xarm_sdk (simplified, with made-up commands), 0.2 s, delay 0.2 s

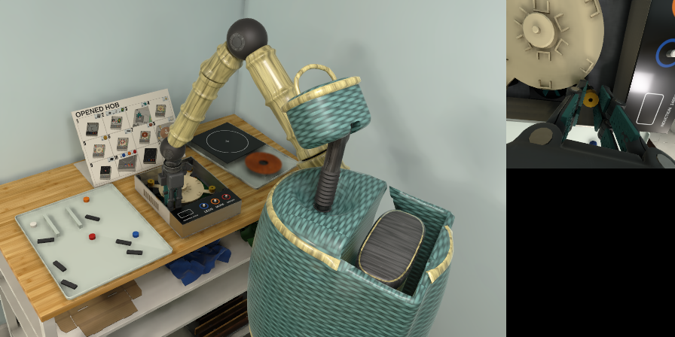R 663 -220 67, -1 0 -100, -86 51 1, 22. Base. Camera -215 926 1233, 37 -74 -57, -86 -50 10
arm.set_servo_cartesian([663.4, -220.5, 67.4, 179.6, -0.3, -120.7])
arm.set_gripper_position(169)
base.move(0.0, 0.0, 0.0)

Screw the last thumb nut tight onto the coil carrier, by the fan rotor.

arm.set_servo_cartesian([664.4, -221.3, 68.1, 179.6, -0.4, -132.5])
arm.set_gripper_position(131)
